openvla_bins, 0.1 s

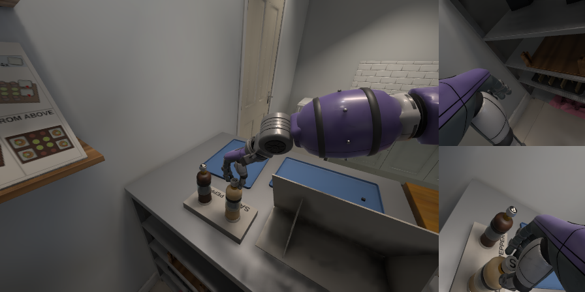R 48 109 498, 1 88 48, -59 -38 71, 31, tips 15 23 125, 24 70 126, 6 70 126, -10 40 66. L -225 609 506, 1 88 48, 39 44 -81, 96, tips 15 12 123, 21 -106 124, 4 -106 125, -13 -107 122. Base. Head -6 29. Camera 1431, 0 -88 -48

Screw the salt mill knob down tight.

128 128 128 127 104 115 84 128 128 128 128 128 128 128 128 128 128 128 128 128 128 128 128 128 128 255 128 128 128 128 128 128 128 128 128 128 128 128 128 128 128 128 128
